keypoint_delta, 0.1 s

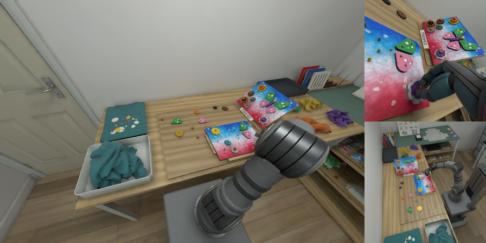R 439 563 395, 0 100 0, 45 0 89, 10, tips 12 28 105, 18 50 105, 4 51 106. Base. Camera 622, 0 72 69, 100 0 0

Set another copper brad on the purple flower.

R499498500498501495502501503t500498500i500501500m500501499 B500500500
